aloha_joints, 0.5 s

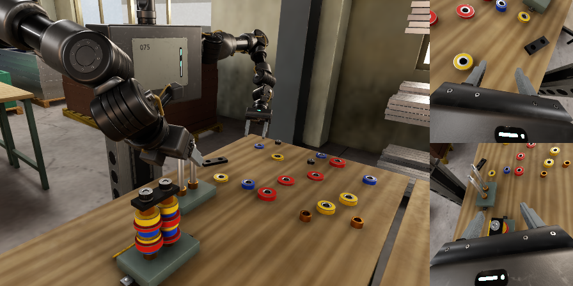R joints 115 38 -134 82 -32 67 -138, 549 -240 258, -31 68 -67, 91 41 0, 78. L joints 69 104 -119 135 -14 7 -138, 265 360 83, 38 -64 -67, -86 -50 0, 62. Torso joints 757. Base. Camera 1010 -574 518, -67 64 -37, 68 73 2
[1.212, 1.811, -2.069, 2.351, -0.237, 0.120, -2.404, 0.57, 2.009, 0.668, -2.339, 1.425, -0.562, 1.165, -2.409, 0.71, 0.757, 0.000, 0.000, 0.000]

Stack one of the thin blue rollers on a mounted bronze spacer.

[1.202, 1.885, -2.231, 2.194, -0.077, 0.237, -2.465, 0.57, 2.010, 0.668, -2.340, 1.425, -0.562, 1.164, -2.409, 0.71, 0.757, 0.000, 0.000, 0.000]
